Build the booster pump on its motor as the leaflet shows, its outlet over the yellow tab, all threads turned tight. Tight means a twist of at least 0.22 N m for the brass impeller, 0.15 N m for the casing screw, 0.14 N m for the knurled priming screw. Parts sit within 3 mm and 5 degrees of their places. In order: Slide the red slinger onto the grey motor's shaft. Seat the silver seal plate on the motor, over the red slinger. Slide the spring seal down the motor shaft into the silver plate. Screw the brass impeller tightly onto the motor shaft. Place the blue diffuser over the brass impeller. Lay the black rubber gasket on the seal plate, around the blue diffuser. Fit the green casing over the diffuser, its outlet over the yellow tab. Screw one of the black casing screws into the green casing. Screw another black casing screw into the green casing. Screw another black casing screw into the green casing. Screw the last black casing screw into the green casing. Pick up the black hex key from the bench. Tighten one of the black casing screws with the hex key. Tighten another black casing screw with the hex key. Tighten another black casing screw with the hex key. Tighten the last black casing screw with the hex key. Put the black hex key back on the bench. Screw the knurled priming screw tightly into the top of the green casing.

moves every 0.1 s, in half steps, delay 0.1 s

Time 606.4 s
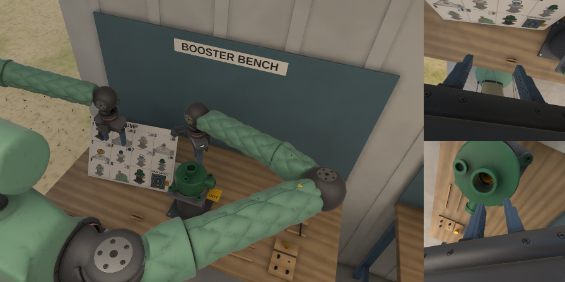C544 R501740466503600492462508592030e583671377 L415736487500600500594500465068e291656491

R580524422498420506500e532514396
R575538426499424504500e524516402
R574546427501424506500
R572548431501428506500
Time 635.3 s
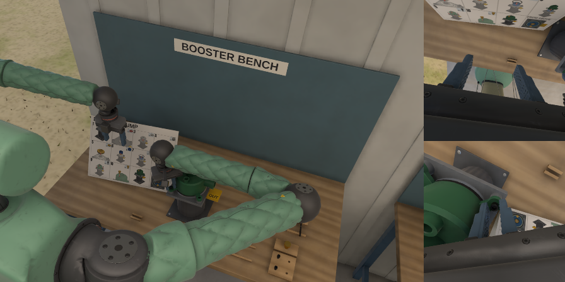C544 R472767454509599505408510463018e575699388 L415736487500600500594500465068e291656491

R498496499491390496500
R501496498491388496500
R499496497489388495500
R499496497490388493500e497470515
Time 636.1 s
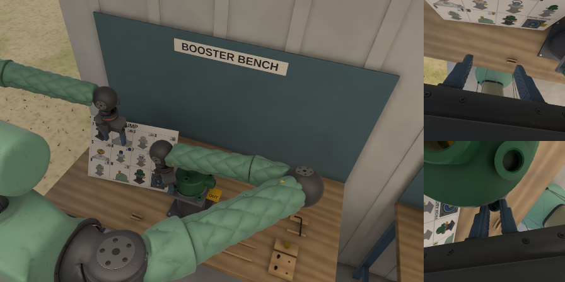C544 R472767454510599505541500409018e575685393 L415736487500600500594500465068e291656491

R499498497489388495500
R500498500489390495500e495470514
R500498500489390495500
R501496498489388495500
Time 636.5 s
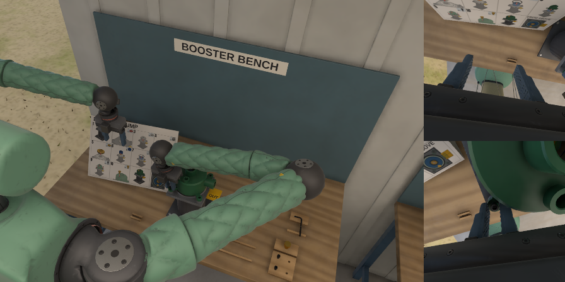C544 R472767454509599505594493466018e574679394 L415736487500600500594500465068e291656491

R499496497489388495500e494472513
R499496497489390495500
R499498497493426495500
R499498497497466498500
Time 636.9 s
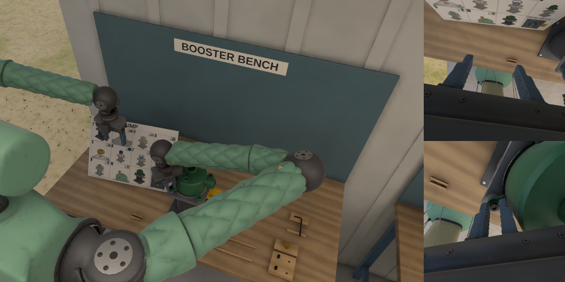C544 R472766454509599505590490542018e573673396 L415736487500600500594500465068e291656491

hold
R499496497500500500482
hold
R499498497
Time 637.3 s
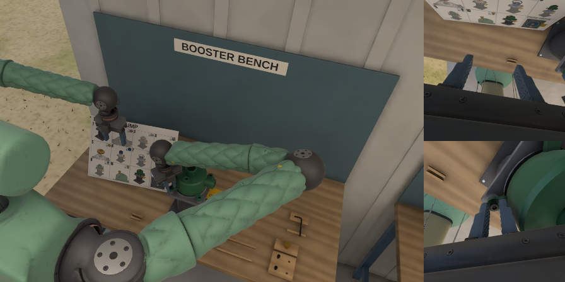C544 R472766454509599505587489548012e573672397 L415736487500600500594500465068e291656491

hold
R501498498502504501500
R501498498504536501500
R501498498508578503500e500518500
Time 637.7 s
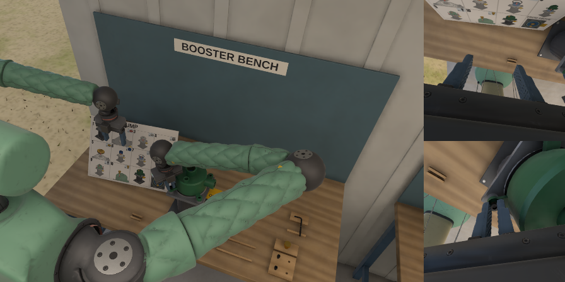C544 R472766454509599505589490545011e573672396 L415736487500600500594500465068e291656491

R501498498509604504500
R501498498511610505500
R501498498512612503500
R501498498512610503500e501534496
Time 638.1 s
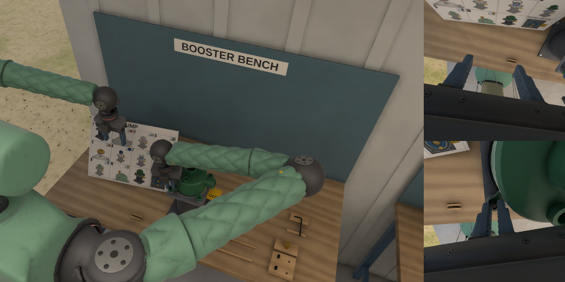C544 R472766454509600504596492474011e574677395 L415736487500600500594500465068e291657491

R501498498511612505500
R499498497511612505500
R499500497511612505500e502530494
R499500497511610505500
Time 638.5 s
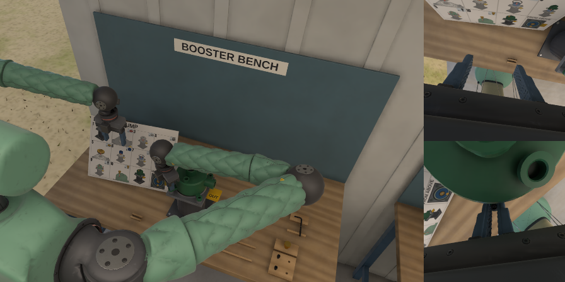C544 R472766454509599505547499412011e575684393 L415736487500600500594500465068e291656491

R499500497511610505500
R499500497511612505500
R499500497511612505500e500534493
R499500497511610505500
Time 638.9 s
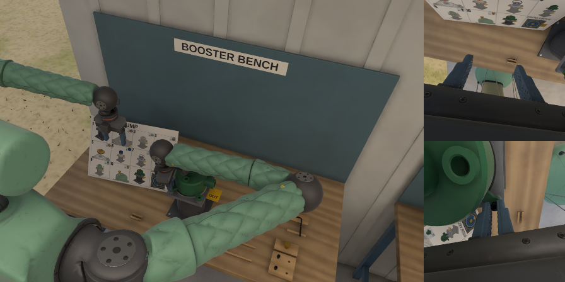C544 R472766454509599504470507405011e575690391 L415736487500600500594500465068e291656491

R499500497512610503500
R499500497512612503500
R499500497511612505500e497532493
R499500497511610505500
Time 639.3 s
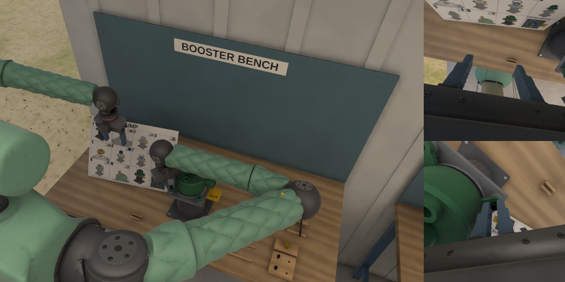C544 R472766454509599504411510456011e575697389 L415736487500600500594500465068e291656491

R499500497511612505500
R499500497512608503500
R499500497511612505500e496534492
R499500497511610505500
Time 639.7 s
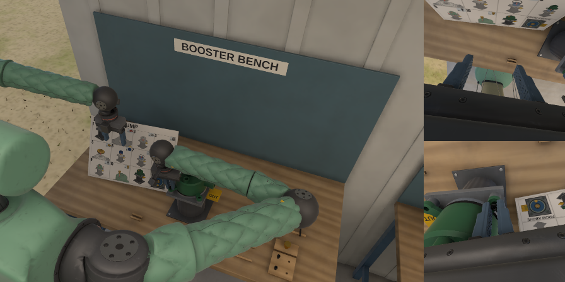C544 R472766454509599505406507534011e574704387 L415736487500600500594500465068e291656491

R499500497509610504500
R501500498509612504500
R499500497511610505500e491540492
R499500497511608505500
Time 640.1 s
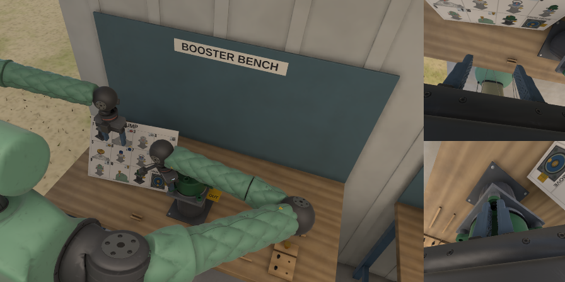C544 R472766454510599504459500591011e573711385 L415736487500600500594500465068e291656491

R499500497508576503500
R499500497503534502500
hold
hold
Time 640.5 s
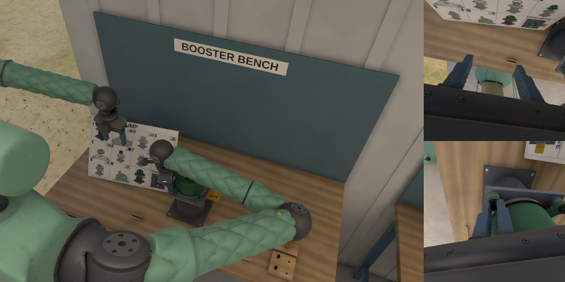C544 R472766454510599505503495600011e572716383 L415736487500600500594500465068e291656491

R499500497500498500510
R499500497500498500507
hold
hold
hold
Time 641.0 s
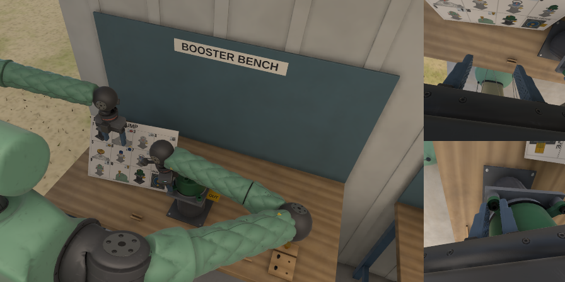C544 R472767454510599504502495600018e572717383 L415736487500600500594500465068e291656491

R499484497
R499466497
R498438499e504470515
R499412497500498500512e506456519
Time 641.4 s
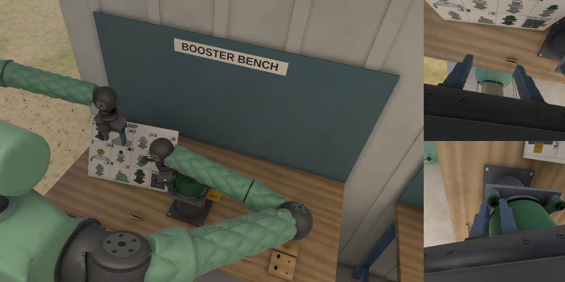C544 R472763454509599505502495600018e572715384 L415736487500600500594500465068e291656491

R514400490498484499500
R534408479496466499500
R563428468496444499500
R584460456493426500500
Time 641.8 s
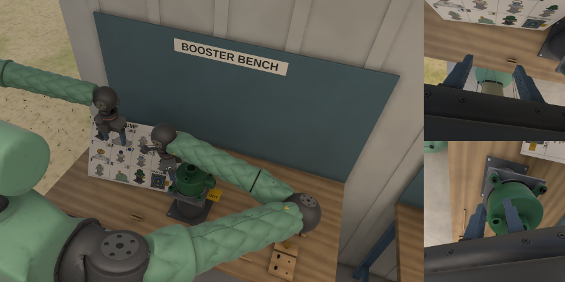C544 R476744452509599505486497599030e576705383 L415736487500600500593500465068e291656491

R599488451491416499500
R599508451491416499500e543470384
R596524452493416500500e535474381
R592534454493418500500e529480384
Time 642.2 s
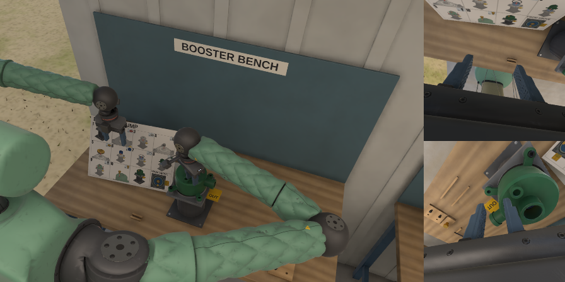C544 R497742442507600504433502574030e586696361 L415736487500600500594500465068e291656491

R589544455494420498500e521482391
R587548458496420499500
R583550460496424499500
R583554460496426499500
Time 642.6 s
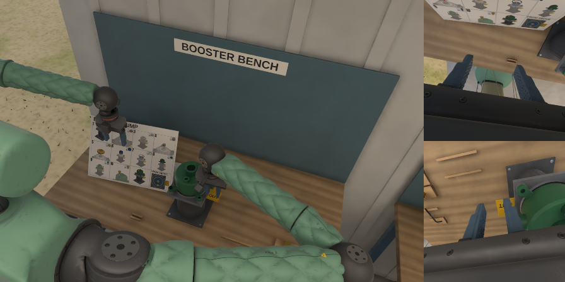C544 R516752433505600503403504525030e592691336 L415736487500600500594500465068e291657491

R582556459496426499500
R583556457496424499500
R582554459496426499500
R583556460497426501500
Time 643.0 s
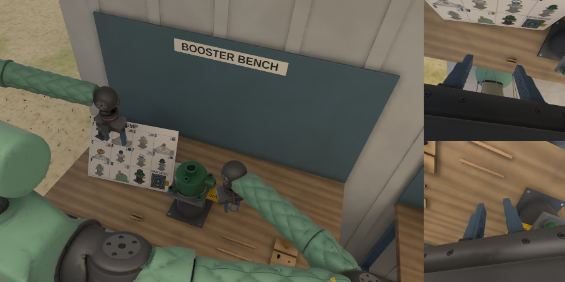C544 R534764425504600502404504472030e592689317 L415736487500600500594500465068e291657491

R580556461497426501500
R582554459497426501500
R580552461498426499500
R582556459498426499500
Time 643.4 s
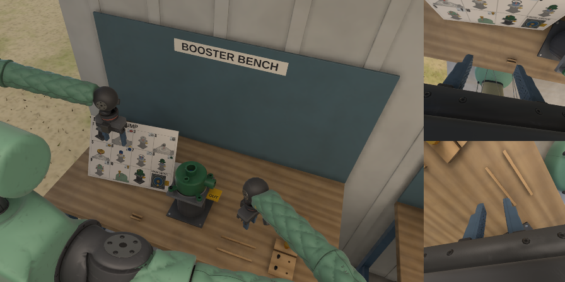C544 R552777417502600501432502427030e591685303 L415736487500600500594500465068e291657491

R579554459499426502500
R582554459499426502500
R580552461499428502500
R574548463498432499500
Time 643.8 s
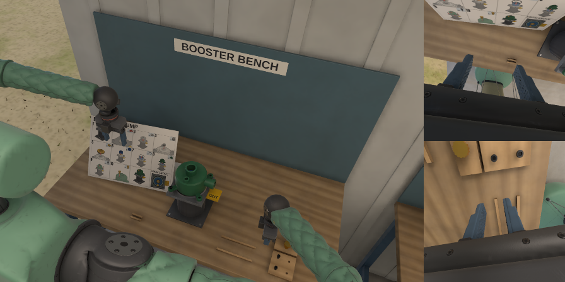C544 R569789409500600501479501402030e590683295 L415736487500600500594500465068e291657491

R560538469498444499500
R542528478500460500500
R522514489500478500500
R506502495
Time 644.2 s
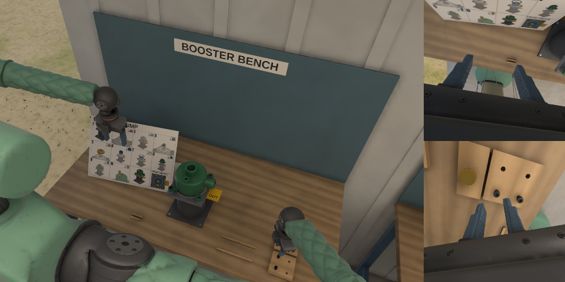C544 R581798403499600500515501401030e589682291 L415736487500600500594500465068e291657491

hold
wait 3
R497496501
R496494502
hold
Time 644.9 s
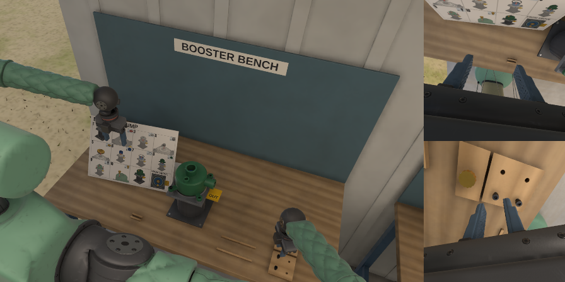C544 R581798403500600500516500401030e589682291 L415736487500600500594500465068e291657491

hold
hold
R498510496
R497526493
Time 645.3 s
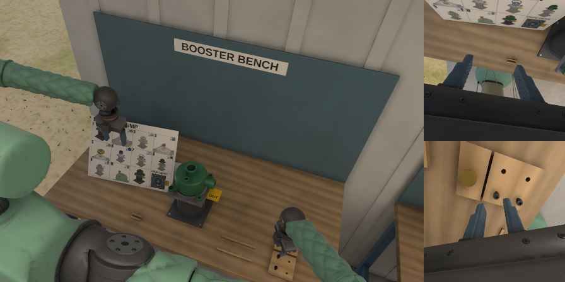C544 R581798403500600500516500401030e589682291 L415736487500600500594500465068e291657491

R497540493
R498542496
R497534498e505516528
R498520499e505510525
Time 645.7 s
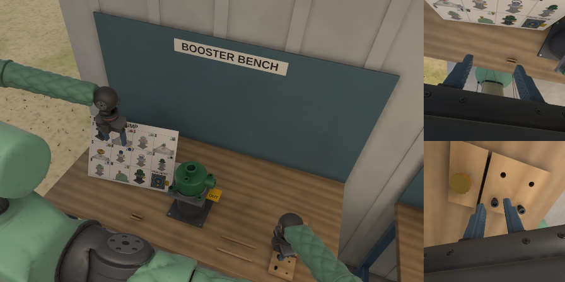C544 R581806402500600500516500401030e589685294 L415736487500600500594500465068e291657491

R498506499
R497500498
hold
R497496501500500500470
hold
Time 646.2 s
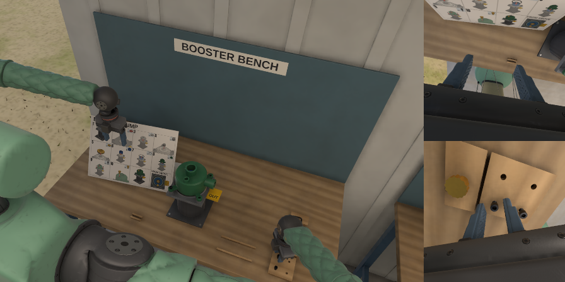C544 R581808402500600500516500401030e590685295 L415736487500600500594500465068e291657491

hold
hold
hold
hold
R498480499
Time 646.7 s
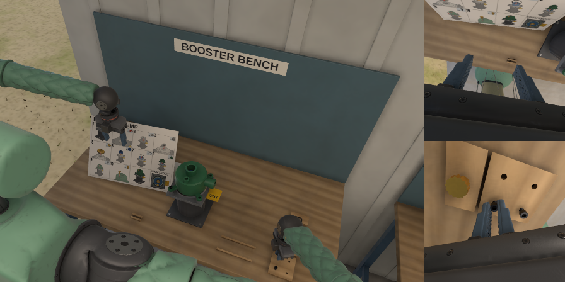C544 R581808402500600500516500401012e590685296 L415736487500600500594500465068e291657491

R496464499500498500500
R485446504500490500500
R470434511500480500500
R447428524500468500500
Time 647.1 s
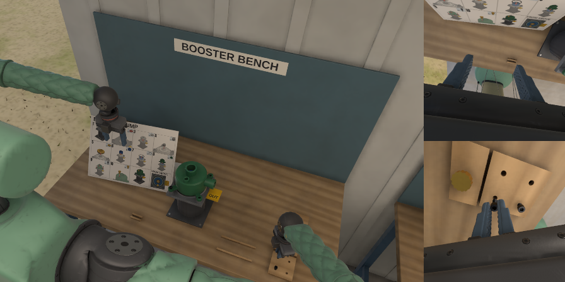C544 R580803403500600500519500402012e589683293 L415736487500600500594500465068e291657491

R429430533500456500500
R420434539500450500500
R416434542500448500500
R416434542500448500500
